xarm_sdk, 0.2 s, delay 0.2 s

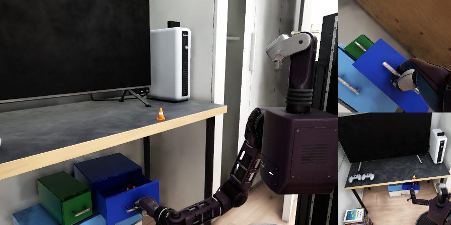R 540 -223 340, 59 -54 -60, 44 -41 80, 0, tips 14 44 100, 18 49 105, 4 38 103, -11 40 103, -23 46 92. Camera 431 667 933, -3 -98 -21, -100 3 0
arm.set_servo_cartesian([539.5, -223.1, 340.2, 127.0, -0.2, 47.4])
arm.set_gripper_position(0)
arm.move_thumb(13.6, 43.9, 99.8)
arm.move_index(18.0, 49.1, 105.4)
arm.move_middle(3.7, 37.5, 102.8)
arm.move_ring(-10.5, 39.7, 102.6)
arm.move_little(-23.2, 46.0, 92.0)

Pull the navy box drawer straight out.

arm.set_servo_cartesian([522.3, -198.4, 338.7, 126.9, -0.1, 47.3])
arm.move_thumb(12.2, 36.0, 102.7)
arm.move_index(17.9, 47.2, 105.4)
arm.move_middle(3.6, 40.2, 104.8)
arm.move_ring(-10.5, 39.6, 102.6)
arm.move_little(-22.9, 47.0, 91.5)
